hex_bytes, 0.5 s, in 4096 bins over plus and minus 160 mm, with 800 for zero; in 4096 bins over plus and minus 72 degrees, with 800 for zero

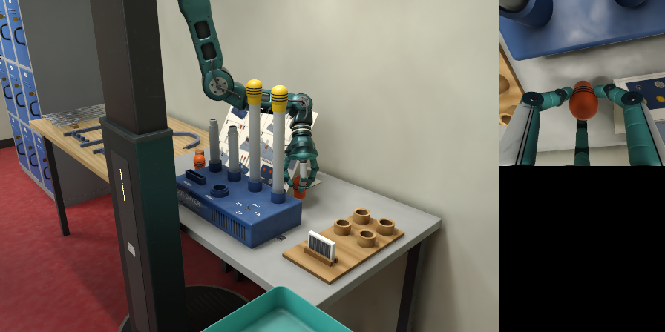R 153 595 1243, 0 100 -3, -2 3 100, 36, tips 0 -24 152, 25 14 152, -23 13 152. Base. Camera 676, 0 39 92, 100 1 0

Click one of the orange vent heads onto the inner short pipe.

6E9A032237AD7FA515DAF80087A78777C7BD7548847B1749800800800
